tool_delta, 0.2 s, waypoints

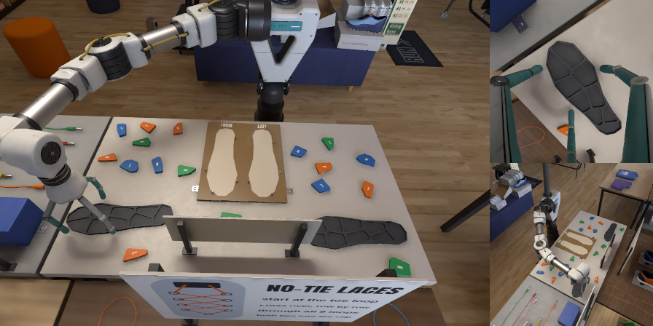R -404 707 360, 0 100 0, 87 0 49, 132, tips 0 -72 199, 63 36 199, -62 36 199. Base. Camera 733, 2 78 63, 100 -3 0

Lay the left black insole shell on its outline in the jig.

R500500516501500499501t500500500i500500500m499500500 B500500500
